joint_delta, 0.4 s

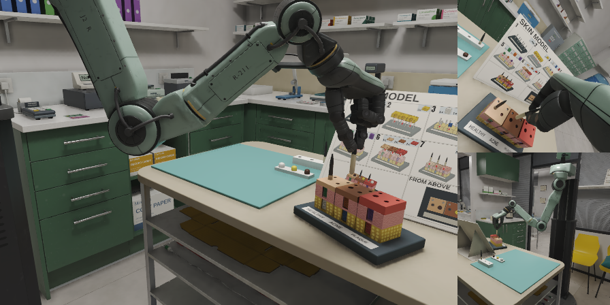R joints 56 14 116 15 -89 -34, 438 -422 187, 1 -22 -98, 94 -34 8, 0, tips 20 43 148, 22 66 150, 8 54 76, -13 52 67. Torso joints 746. Base. Camera -218 -681 347, 71 65 -27, 67 -74 1

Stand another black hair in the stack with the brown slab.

R499498497497505498500t502506499i501494498m500500500r500500500 B500500500
